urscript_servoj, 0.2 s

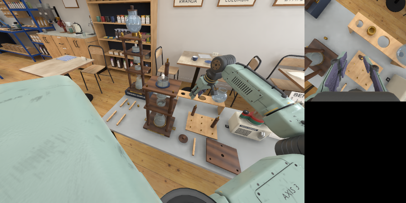R joints 27 99 -77 91 98 -83 4, 768 253 213, 16 30 -94, 88 -47 0, 46. Torso joints 618. Base. Head 48 42. Camera 212 62 614, 50 55 -67, 74 -67 0
servoj([0.4637, 1.7255, -1.3445, 1.5886, 1.7110, -1.4472, 0.0744])
rq_move(156)
set_torso([0.618])
set_base([0.000, 0.000, 0.0000])
set_head([0.8326, 0.7299])

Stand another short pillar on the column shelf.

servoj([0.4778, 1.6729, -1.4070, 1.5942, 1.6292, -1.3856, 0.1334])
set_torso([0.619])
set_base([0.000, 0.000, 0.0001])
set_head([0.8305, 0.7302])
